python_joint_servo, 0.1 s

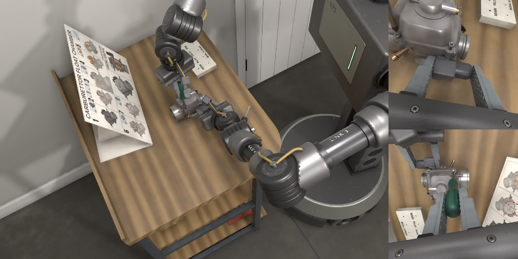R joints 121 1 -129 78 -59 38 -128, 594 -87 992, 0 0 -100, 91 42 0, 18. L joints 85 17 -119 100 -5 -10 -94, 523 -86 834, 20 -79 -58, -97 -24 0, 50. Torso joints 672. Base. Camera 623 654 1989, -3 -50 -86, -96 26 -12
right.servo_j([2.113, 0.023, -2.253, 1.355, -1.025, 0.668, -2.242])
right.gripper.move(0.018)
left.servo_j([1.489, 0.291, -2.069, 1.737, -0.095, -0.169, -1.646])
left.gripper.move(0.050)
torso.move(0.672)
base.move(0.000, 0.000, 0.000)

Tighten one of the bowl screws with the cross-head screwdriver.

right.servo_j([2.111, 0.022, -2.254, 1.355, -1.023, 0.666, -2.244])
right.gripper.move(0.001)
left.servo_j([1.489, 0.290, -2.069, 1.738, -0.095, -0.173, -1.649])
left.gripper.move(0.041)
